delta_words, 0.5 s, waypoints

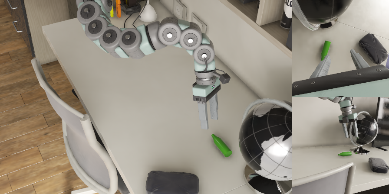R 214 1059 1065, 13 94 -30, -55 -18 -81, 62. Base. Camera 1228, 0 67 75, 100 0 0

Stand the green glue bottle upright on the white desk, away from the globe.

R right 39 down 92 away 66 tipnear 11 cw 26 tipright 22 B500500500
